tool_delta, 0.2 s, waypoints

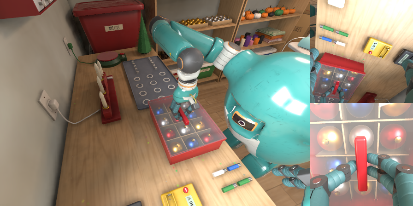R 97 432 385, 1 100 3, -95 2 -31, 11, tips 0 -13 145, 12 14 146, -12 14 147. L 190 313 62, -16 97 21, -80 -1 -60, 126, tips 0 75 145, 12 -74 147, -12 -74 147. Base. Camera 534, -2 69 72, 100 4 0

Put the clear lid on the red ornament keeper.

R499499504498501500489t500516493i500487495m500487495 L500500500 B500500500
